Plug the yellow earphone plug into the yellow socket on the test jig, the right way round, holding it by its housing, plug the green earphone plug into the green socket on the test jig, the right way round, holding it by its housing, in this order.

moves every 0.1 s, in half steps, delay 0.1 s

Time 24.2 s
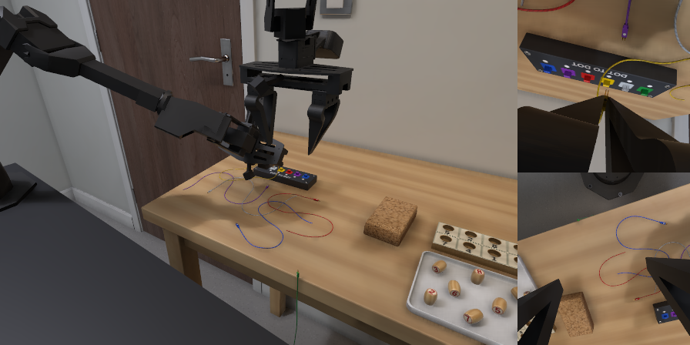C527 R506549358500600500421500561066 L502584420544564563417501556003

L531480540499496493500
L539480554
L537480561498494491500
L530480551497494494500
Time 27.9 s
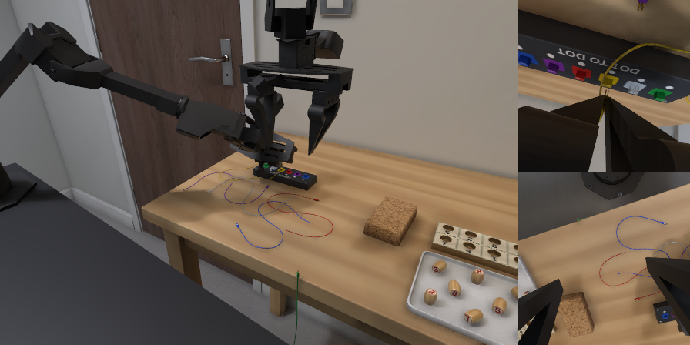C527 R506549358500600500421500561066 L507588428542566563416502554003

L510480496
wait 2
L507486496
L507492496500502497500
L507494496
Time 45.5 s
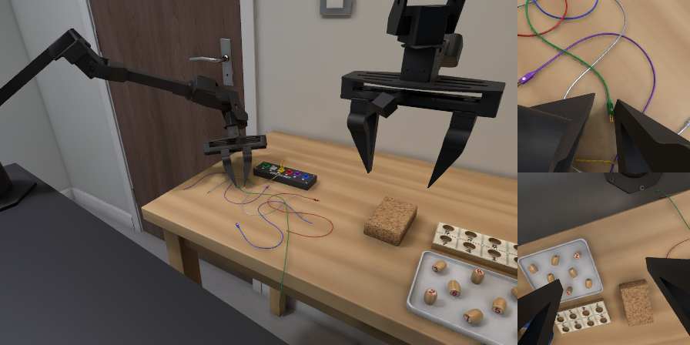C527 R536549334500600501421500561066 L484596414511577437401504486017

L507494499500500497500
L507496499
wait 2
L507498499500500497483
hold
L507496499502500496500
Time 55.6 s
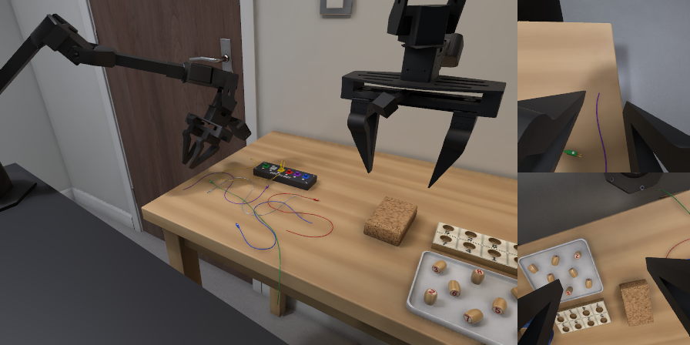C527 R536549334500600501421500561066 L454583417451579463442502582031

L512466508504590496503
L517472504506590495500
L520476504506588495500
L527478505506588492500
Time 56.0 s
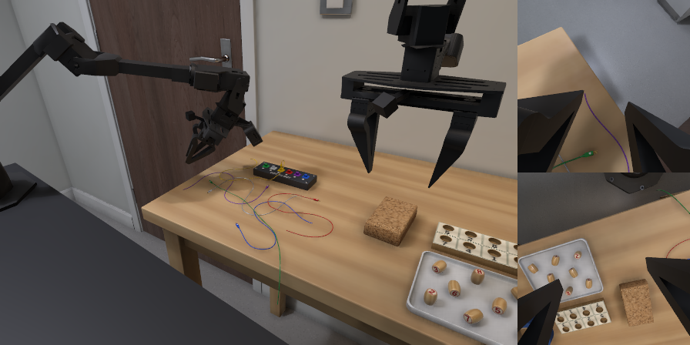C527 R536549334500600501421500561066 L454580418439579492490502599034

L532478506505590490504
L534480507505590490500
L538476506506590489500
L539476505506586489500
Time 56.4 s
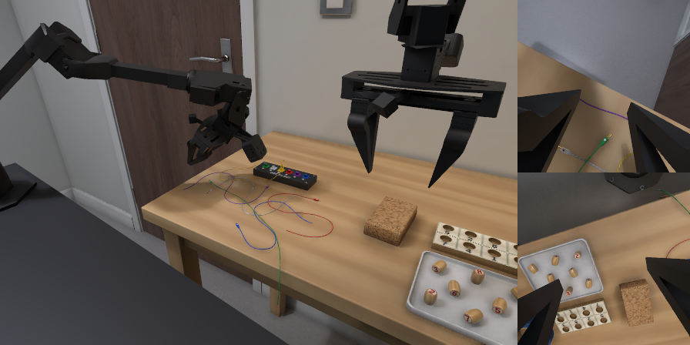C527 R536549334500600501421500561066 L457582419442579518533502594038

L539478505505580490500
L538476503502570490500
L534476504502558490503
L528472504502542490500
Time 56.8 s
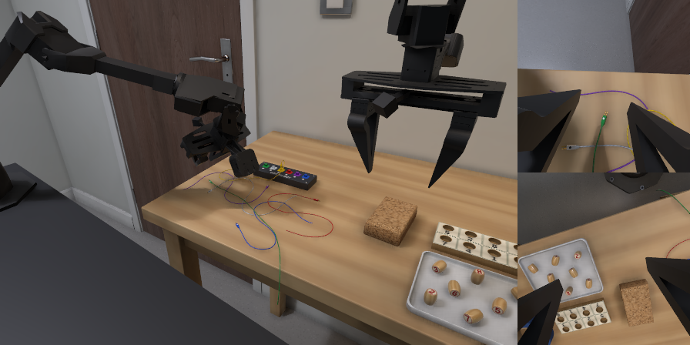C527 R536549334500600501421500561066 L462584420460580545575501566038

L521470502503528492500
L516466499
hold
L511464498500506492500
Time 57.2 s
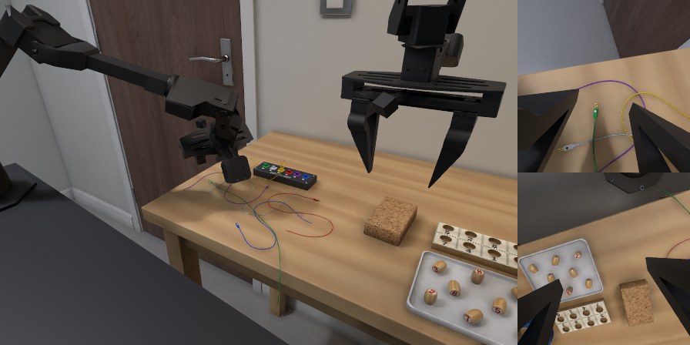C527 R536549334500600501421500561066 L465585421469580551586501551041

L510464496500504492500
hold
hold
L506492492509496489492
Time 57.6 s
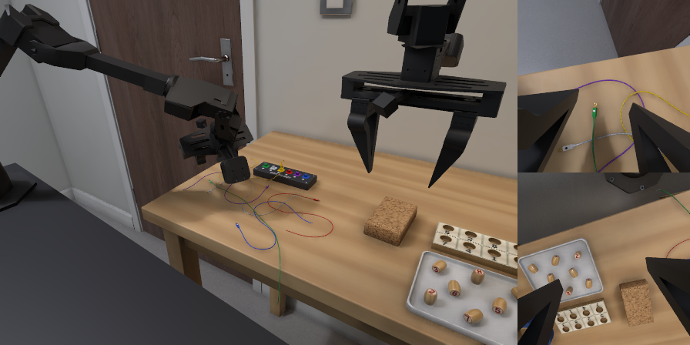C527 R536549334500600501421500561066 L465585421470580552587501550041

L503516489518488487486
L508526485522484483500
L512528484522486485493
L512522486519488485500
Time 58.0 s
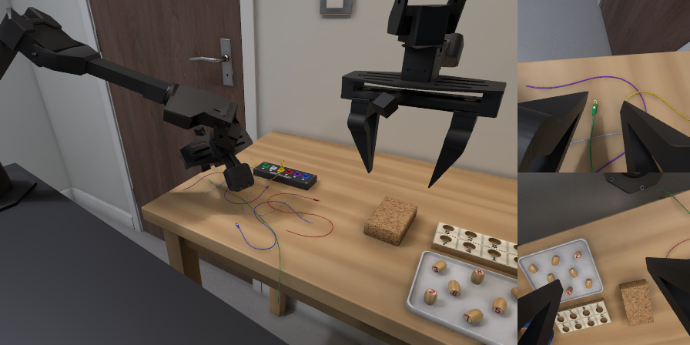C527 R536549334500600501421500561066 L465589420470577556582491556020

L512514489518490487493
L515504492515492487500
L515498492512494489500
L513492494
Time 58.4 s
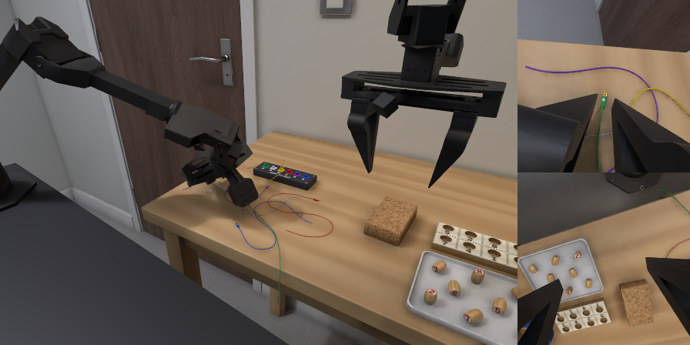C527 R536549334500600501421500561066 L465594419469573561578483560013

hold
hold
hold
L510498505504502496500
L505512512507502499500
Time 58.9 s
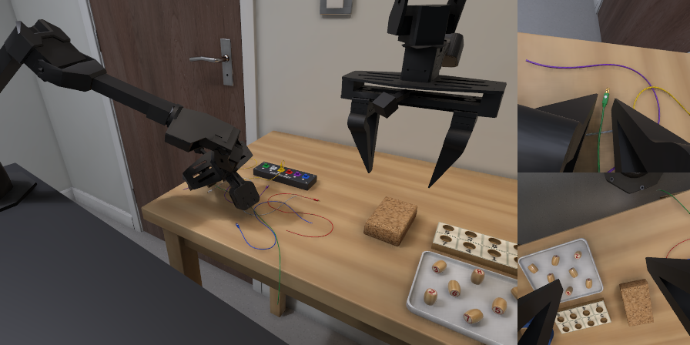C527 R536548334500600501421500561066 L465595419469572562577481560013

L505512512
L505504509
hold
hold
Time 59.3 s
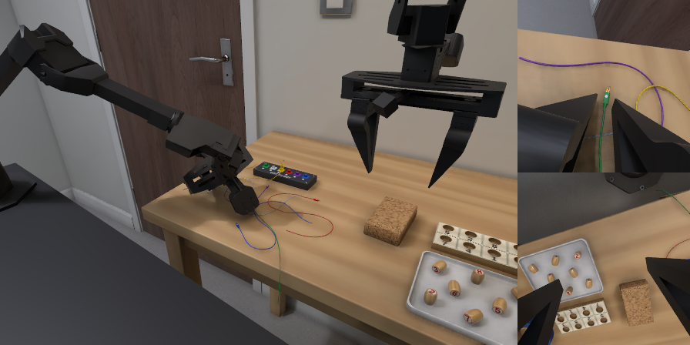C527 R536548334500600501421500561066 L465596420470570564578480559014

L511474509503498492500
L517454509505500487500
L518450511
L515454508
L510472505502498493500
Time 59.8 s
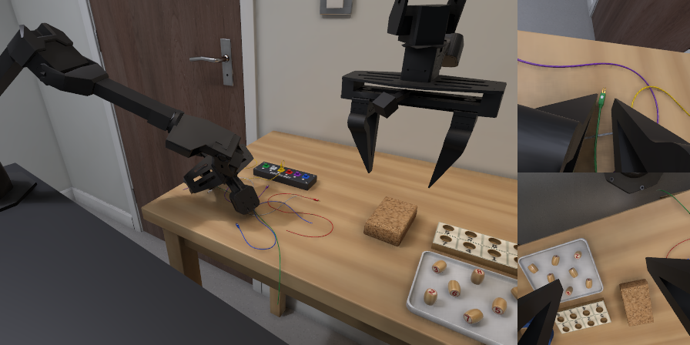C527 R536548334500600501421500561066 L466596420470569566579479558013

L504492504500498497500
L501500504501498499500
L500506503501498501500
hold
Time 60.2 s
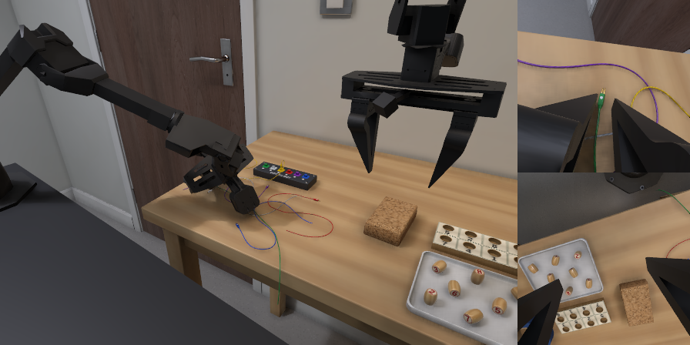C527 R536548334500600501421500561066 L465596420470569566579479558013

L501498504
hold
hold
L501498504500500497487
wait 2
